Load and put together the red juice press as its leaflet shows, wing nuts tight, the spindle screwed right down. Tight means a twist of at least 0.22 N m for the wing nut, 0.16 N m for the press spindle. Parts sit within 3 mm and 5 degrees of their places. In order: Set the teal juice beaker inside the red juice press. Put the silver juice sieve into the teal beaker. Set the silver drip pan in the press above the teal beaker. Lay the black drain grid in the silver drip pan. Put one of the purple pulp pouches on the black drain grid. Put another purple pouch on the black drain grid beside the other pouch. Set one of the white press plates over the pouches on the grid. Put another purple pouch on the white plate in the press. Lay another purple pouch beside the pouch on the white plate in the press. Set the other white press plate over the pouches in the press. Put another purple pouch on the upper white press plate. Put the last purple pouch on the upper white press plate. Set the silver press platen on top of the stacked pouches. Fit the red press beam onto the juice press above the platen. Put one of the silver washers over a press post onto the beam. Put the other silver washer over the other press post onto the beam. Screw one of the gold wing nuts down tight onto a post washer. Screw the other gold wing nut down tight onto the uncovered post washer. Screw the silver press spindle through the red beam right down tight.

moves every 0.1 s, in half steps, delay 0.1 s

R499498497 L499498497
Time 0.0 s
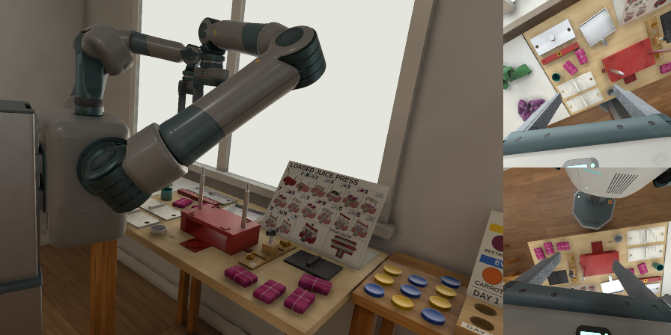C513 R471538500500600500444500583128e521486433 L443549588500600500556500417128e358478588

R499496497 L499494497
R499486497e502490501 L499486497e504488500
R500474496e502476501 L499472497e504474500
R499458494e503462499 L498458496e504458500
R499446494e502452501 L499444494e504450500
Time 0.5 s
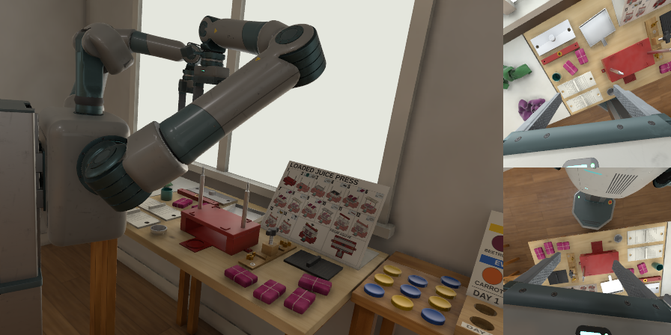C513 R471537500500600500444500583128e521484433 L443547588500600500556500417128e358476588

R498436496e499446502 L499434494e506444499
R499434497e499446502 L499432497e506444499
R499442497e502448501 L499440497e504446500
R499444497e503450502 L499444497e506446501
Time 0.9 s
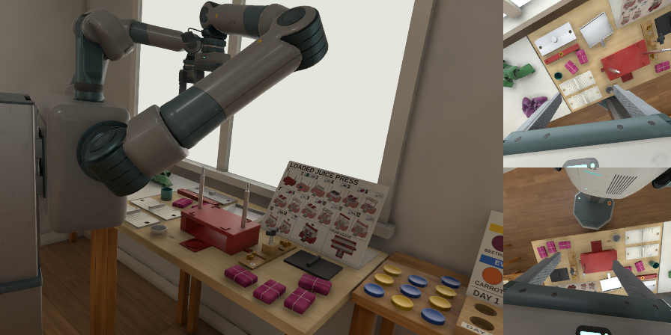C513 R471526500500600500444500583128e521473433 L443536588500600500556500417128e358465588

R499446497e503448502 L500446496e506446501
R499444497e502448501 L500444496e506444501
R500444496e502448501 L499442497e504444500
R499442494e502448501 L499442497e504444500
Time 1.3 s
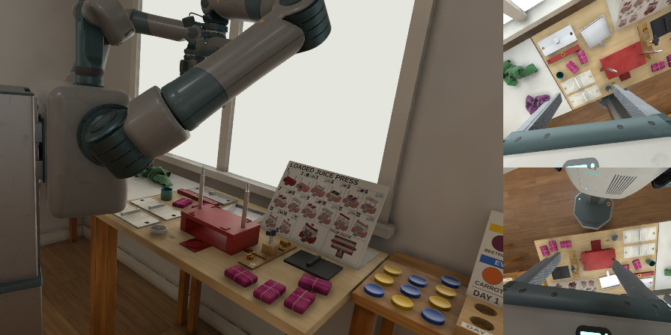C513 R471517500500600500444500583128e521464433 L443528588500600500556500417128e358456588

R499444494e502448501 L498442496e504446500
R499446497e502450501 L499444494e506446501
R499448497e503450502 L500446496e505448503
R499446497e503448502 L499446497e506446501
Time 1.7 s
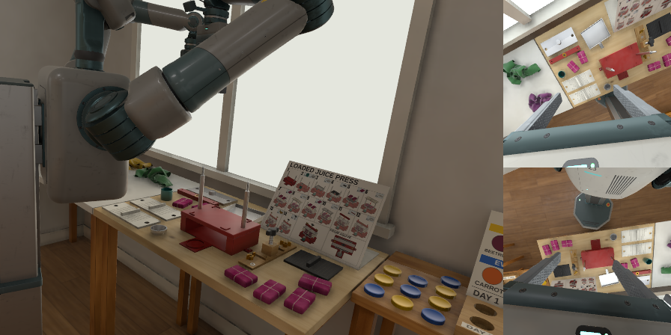C513 R471509500500600500444500583128e521458433 L443519588500600500556500417128e358450587

R499444497e503448502 L499446497e506446501
R499444497e502448501 L498444496e504446500
R499450494e503450502 L498448496e505448503
R499460494e506454501 L499458494e506452506
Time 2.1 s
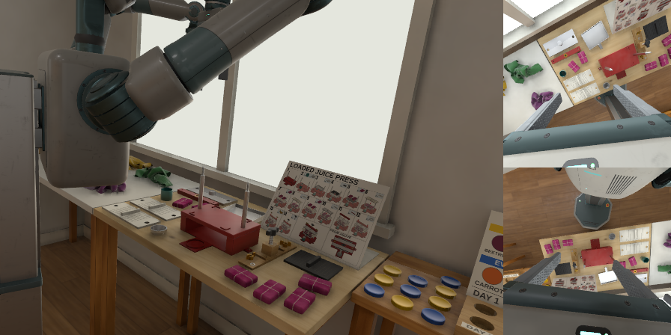C513 R471500500500600500444500583128e521449433 L443511588500600500556500417128e358441588

R499474494 L500474496e506466506
hold
hold
L499496497
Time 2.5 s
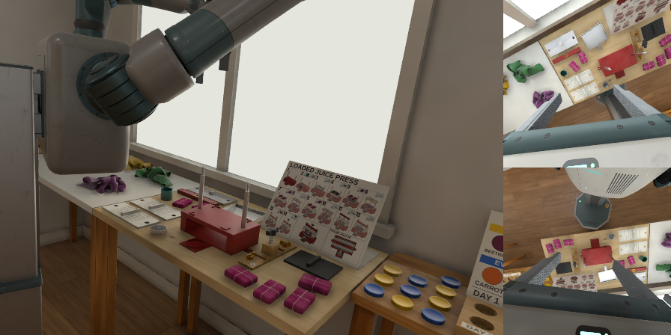C513 R471495500500600500444500583128e521443433 L443506588500600500556500417128e358434588

hold
hold
B500501502
B502505511
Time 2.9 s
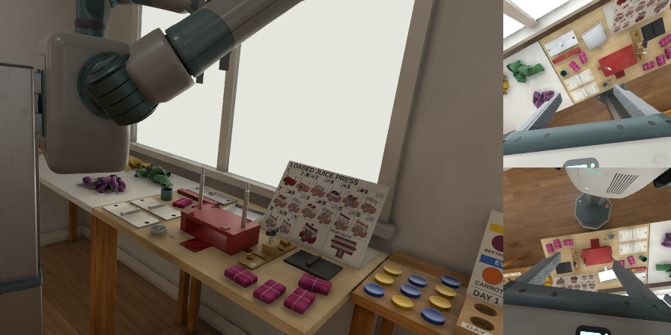C513 R471495500500600500444500583128e521442433 L443506588500600500556500417128e358434588

B505513528
B508521545
B510527556
B511530561
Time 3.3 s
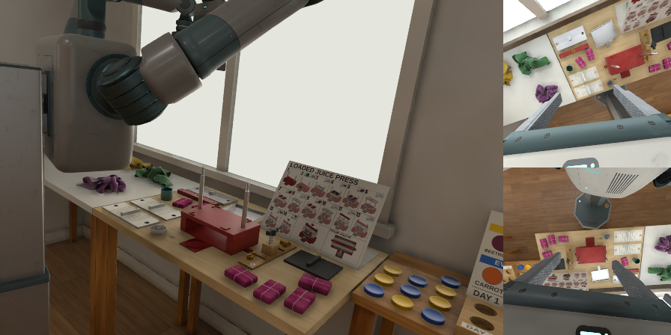C513 R466495513499600501436499577128e521443448 L429505598499600500564501423128e347434590

B511530560
B509525553
B506518540
B503510522
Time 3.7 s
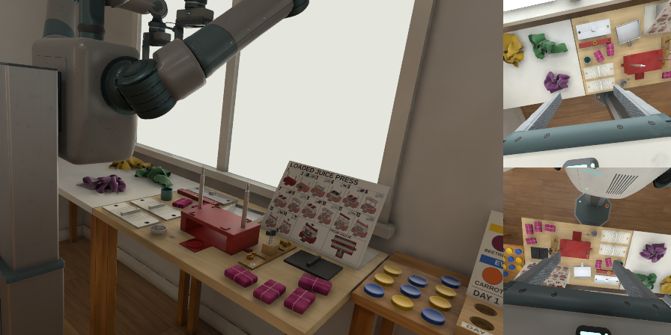C513 R449495540500600499424501565128e517442484 L398506618500600499576499435128e320434593

hold
hold
R506500499
hold
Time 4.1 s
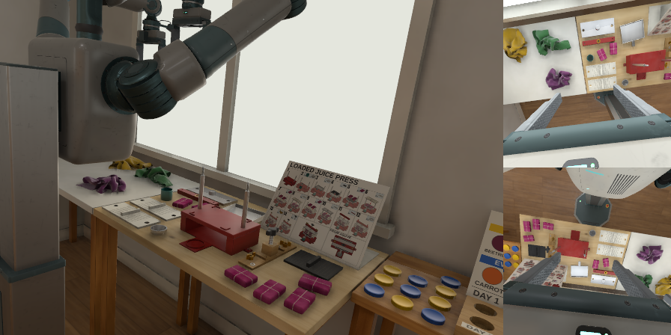C513 R449495540500600500422500563128e515443490 L396505616500600500578500437128e314434592

hold
hold
hold
hold
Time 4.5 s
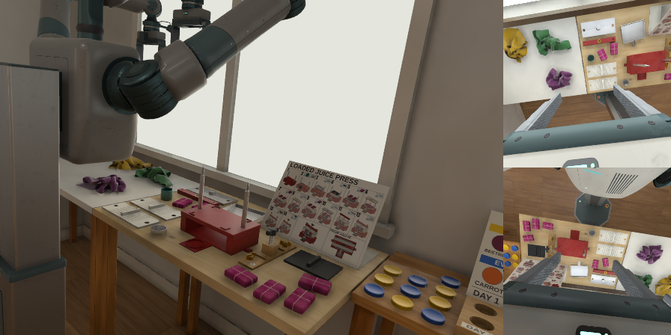C513 R447495542500600500422500563128e515442492 L395506618500600500578500437128e314434592

hold
hold
hold
hold
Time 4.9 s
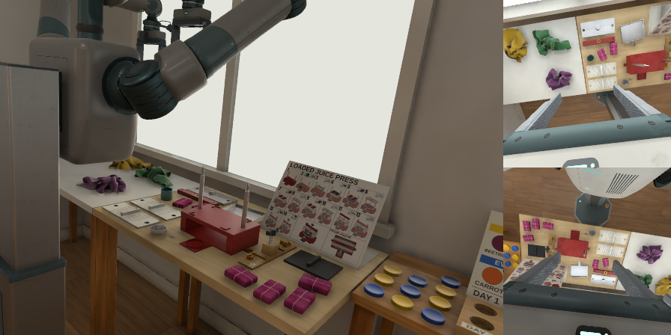C513 R448495541500600500422500563128e515442491 L396505617500600500578500437128e314434592

hold
R513512498500506500500 L483514497500502500500e485522517
R529530502500514500500 L466532498500504500500e463546529
R552558511500526500500 L442560499500506500500e437568534
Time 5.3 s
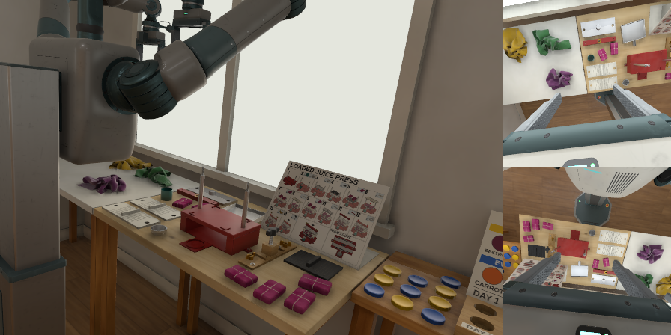C513 R449496541500600500423500564128e515443491 L394507618500600500577500437128e313435593

R565580521500534500500 L421580503500506500500e418580529
R574598529500538500500 L406596503500506500500e408590523
R573608534500540500460 L402602503500506500500e404600518
R570610539501542498460 L402606503500506500500
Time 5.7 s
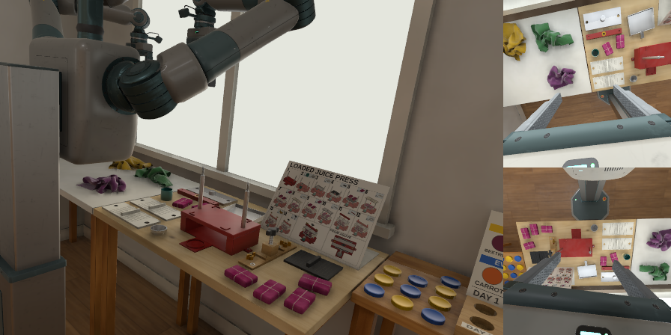C513 R459509545500600499437500577127e521449490 L381520619500600500575500434128e301447598

R568612542501542498460 L403608501500506500500
R568608549503542499460e531558515 L405610502502506501500
R568604554503542499460e526556519 L407608501501504503460
R562590555503538499474e520550522 L417600501501504503460
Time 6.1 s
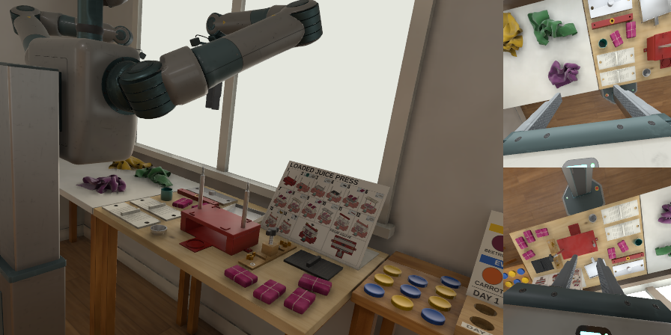C513 R470528553500600499457500590035e528459491 L365538620501600500573499432128e284468599

R556576554501534498500e513544525 L427590500501504503460
R553564552501530498500e509540524 L437582499502504501482
R549558549501528498500e506536525 L444576499e476718504
R548554548501528498500e504534524 L448574501499502502500e492716497
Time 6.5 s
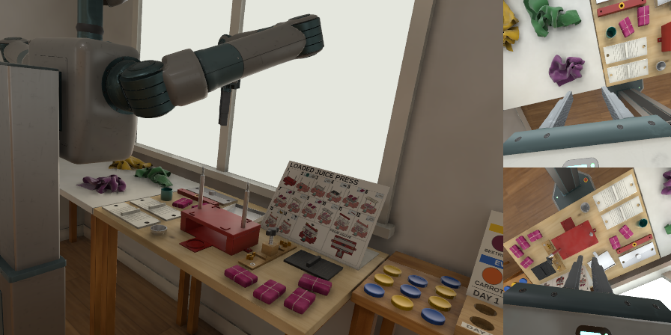C513 R480541563500600499475500597022e531467494 L353554620501600500571499430072e272496600

R544554546501528498500e503534525 L448574501499502502500e498682480
R549566549503532499500e503540530 L441586501e493660458
R553582554502536501500e502550534 L434602499501502503500e483640436
R556598554503542499500 L432618500501504503500e470606420
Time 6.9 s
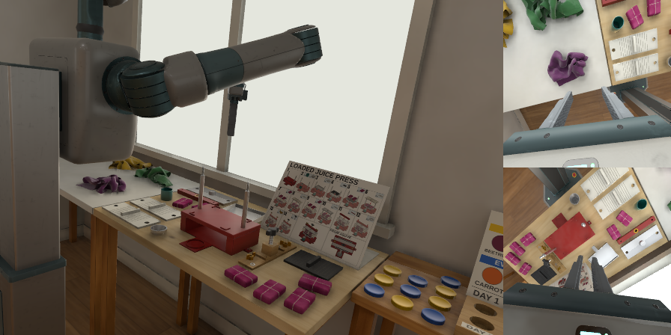C513 R488551571500600499492501600022e531472498 L345567621502600500570499429072e271531598

R553610552501544498500 L436628500501504503500e461568415
R548620544501544498500 L464628506501506503500e470534439
R543626536501544498500 L500620507502508504500e487510475
R536616525503538499500 L535596508
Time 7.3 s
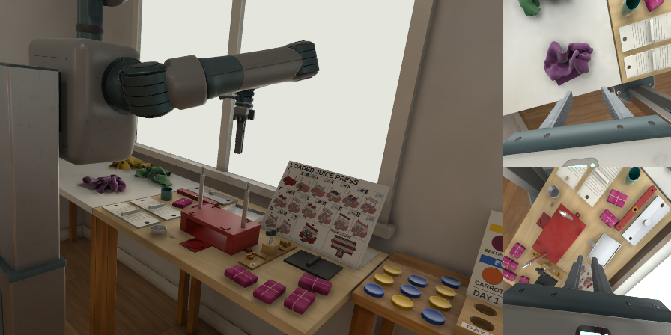C513 R496569580500600499517501599022e532482504 L337588622501600499568499427072e266547584

R527598517503530499500 L558564505502506501500
R520580510503522499500 L568538504
R515572507500520500500 L570522501501504498500
R511564505500518500500 L567514502501504498500e538460564
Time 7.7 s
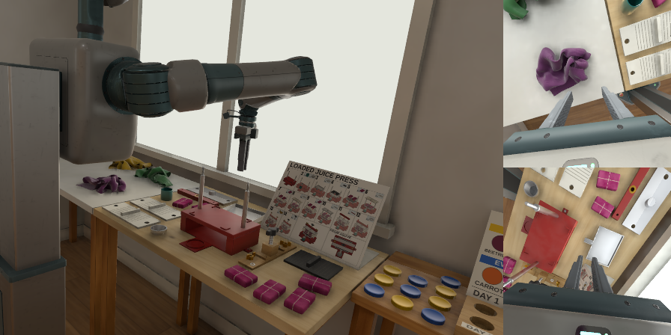C513 R501586583500600500534500594022e532492508 L346600624499600500566500425072e268543589

R511560505500514500500 L563510501e543492552
R510556504503512499500 L559506504501502498500e550532541
R510556504503512499500 L560504502501502498500e557562533
R508558503501512498500 L564504502
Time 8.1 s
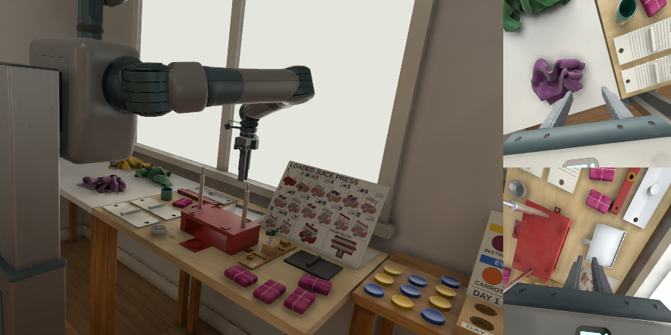C513 R502596585500600500542500591022e532498510 L356602624500600500564500423072e274540598

R510578504500516500500 L587506504500504500500
R511604505500518500500 L613508507500506500500e620600549
R512626503500516500500 L637510507e649598555
R511632502502512501500 L647510509501506498500
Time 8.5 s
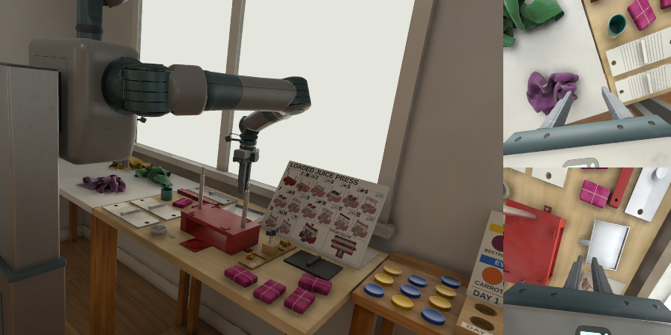C513 R504610586500600499550501587022e531506512 L371604625500600500563500422072e288554604

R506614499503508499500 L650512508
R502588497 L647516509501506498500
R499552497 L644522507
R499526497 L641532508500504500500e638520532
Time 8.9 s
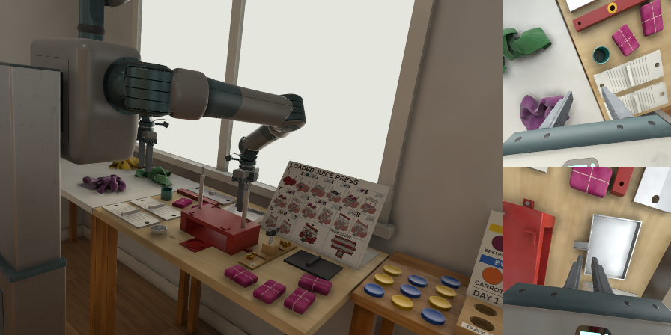C513 R505628586500600500554500584022e529519515 L395607627500600499560499420072e314567611

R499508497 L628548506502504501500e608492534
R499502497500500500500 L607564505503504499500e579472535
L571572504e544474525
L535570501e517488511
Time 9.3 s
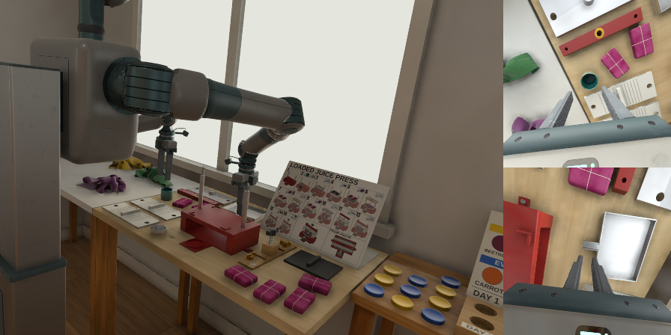C513 R505631586500600500554500584022e529521515 L416615629499600500559500419072e333568617

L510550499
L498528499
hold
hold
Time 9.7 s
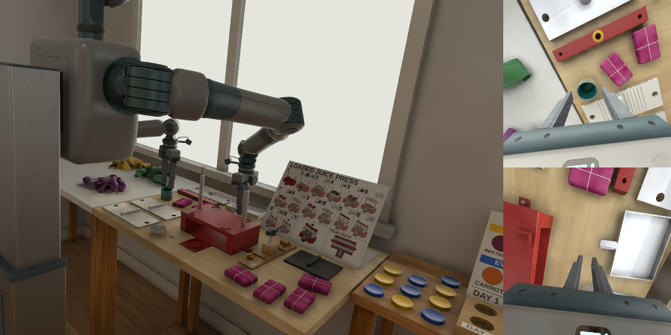C513 R505631586500600500554500584022e529521515 L418623629500600500558500419072e335567618

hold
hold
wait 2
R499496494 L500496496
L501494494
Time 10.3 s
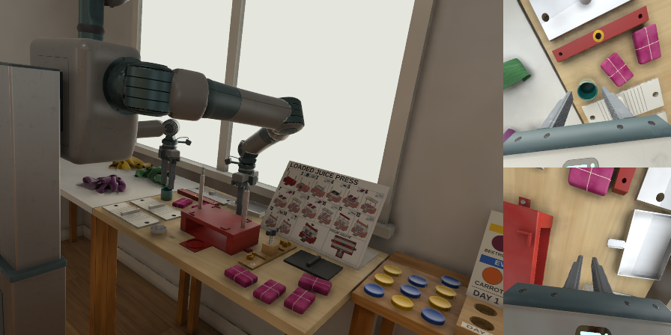C513 R505631586500600500554500584022e529521515 L418624629500600500558500419072e335567618

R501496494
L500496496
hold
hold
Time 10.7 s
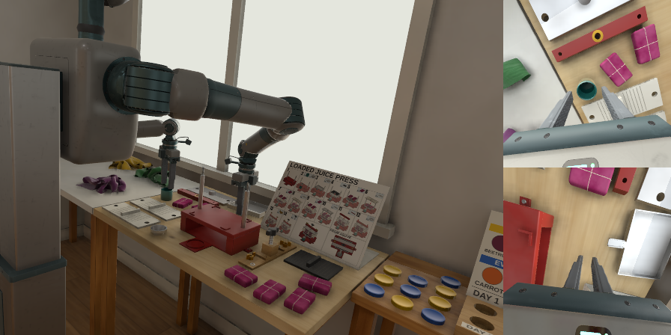C513 R505630586500600500554500584022e529521515 L419623629500600500558500419072e335567618

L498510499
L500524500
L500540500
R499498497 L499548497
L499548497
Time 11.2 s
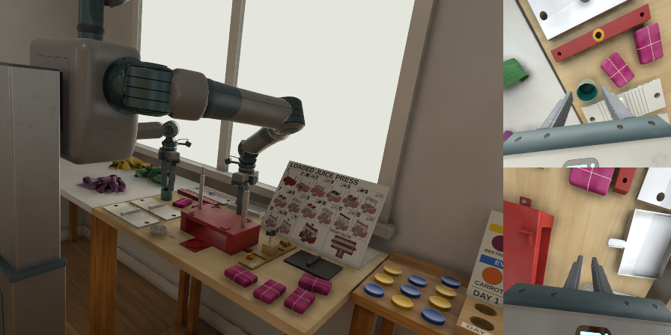C513 R505630586500600500554500584022e529521515 L418628629500600500559500419072e334569616

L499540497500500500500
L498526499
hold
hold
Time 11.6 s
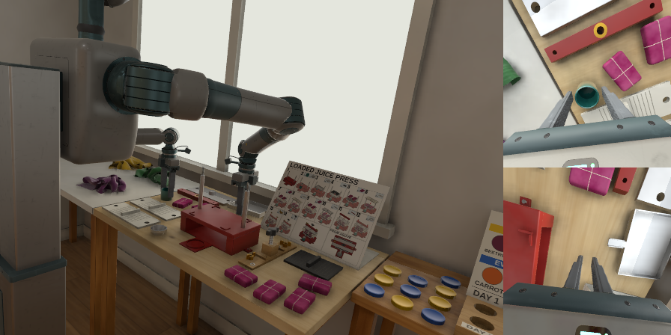C513 R505630586500600500554500584022e529521515 L418634629500600500558500419072e334571615

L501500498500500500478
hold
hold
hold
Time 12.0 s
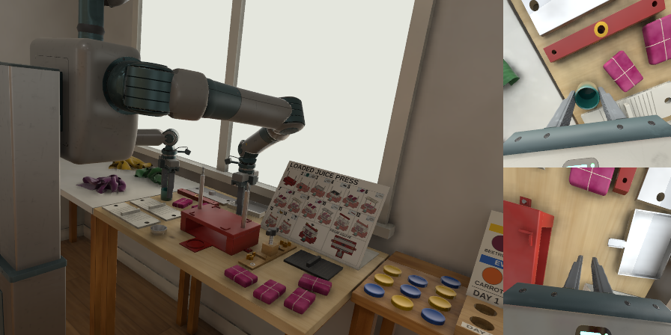C513 R505630586500600500554500584022e529521515 L418635629500600499558500419053e334571615

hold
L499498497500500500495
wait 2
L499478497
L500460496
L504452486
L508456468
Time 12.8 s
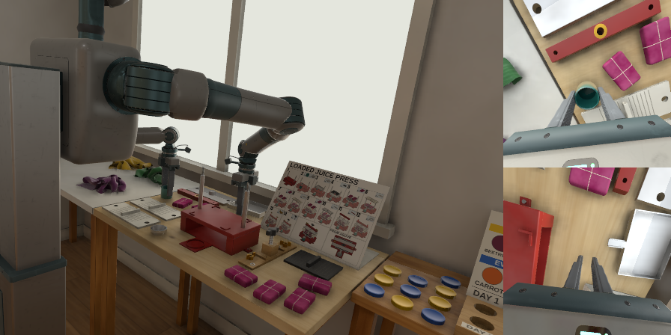C513 R505630586500600500554500584022e529521515 L418631629500600500558500419053e334570616

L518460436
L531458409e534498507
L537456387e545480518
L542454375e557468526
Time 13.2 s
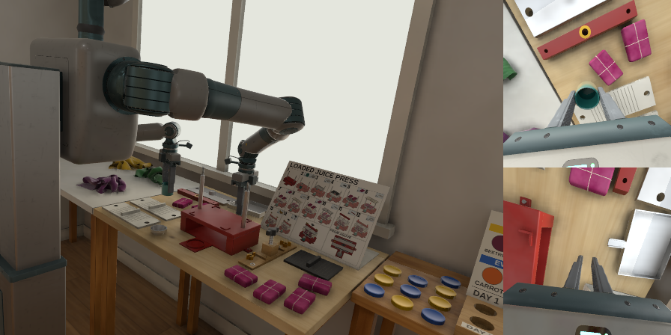C513 R505630586500600500554500584022e529521515 L422625619500600500559500419053e337570616

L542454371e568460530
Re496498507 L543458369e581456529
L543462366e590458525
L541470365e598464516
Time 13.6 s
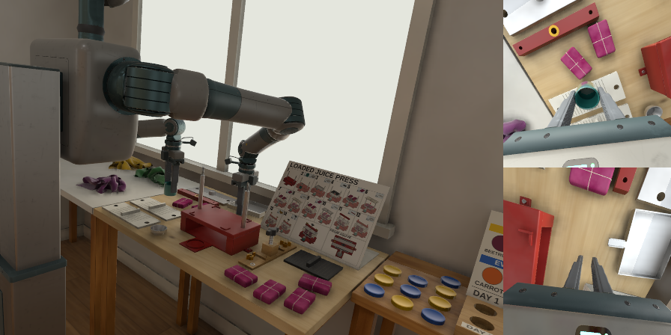C513 R505630586500600500554500584022e529521515 L429618598500600500559500419053e347564621

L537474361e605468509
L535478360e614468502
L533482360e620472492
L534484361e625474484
